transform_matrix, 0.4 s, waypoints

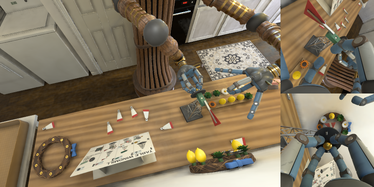R 666 84 1037, 100 6 -1, 6 -78 63, 27, tips 0 -23 179, 23 0 179, 0 24 179, -24 0 179. L 760 202 1112, 4 -76 -64, 5 -64 77, 30, tips 0 24 163, 146 0 158, 0 -25 163, -146 0 157. Base. Camera 989 -268 1754, -47 2 -88, 20 98 -9
right matrix: -0.033 0.055 0.998 0.666 0.628 -0.776 0.064 0.084 0.778 0.629 -0.009 1.037; gripper: 0.027; thumb: 0.000 -0.023 0.179; index: 0.023 0.000 0.179; middle: 0.000 0.024 0.179; ring: -0.024 0.000 0.179
left matrix: 0.998 0.045 0.040 0.760 0.060 -0.642 -0.764 0.202 -0.009 0.765 -0.644 1.112; gripper: 0.030; thumb: 0.000 0.024 0.163; index: 0.146 0.000 0.158; middle: 0.000 -0.025 0.163; ring: -0.146 0.000 0.157
base: 0.000 0.000 0.000

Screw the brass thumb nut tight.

right matrix: -0.036 0.053 0.998 0.666 0.716 -0.695 0.062 0.083 0.697 0.717 -0.013 1.037; gripper: 0.032; thumb: 0.000 -0.025 0.179; index: 0.027 0.000 0.179; middle: 0.000 0.026 0.179; ring: -0.026 0.000 0.179
left matrix: 0.998 0.045 0.041 0.760 0.060 -0.642 -0.764 0.202 -0.008 0.765 -0.644 1.112; thumb: 0.000 0.024 0.162; index: 0.145 0.000 0.158; middle: 0.000 -0.025 0.162; ring: -0.146 0.000 0.158
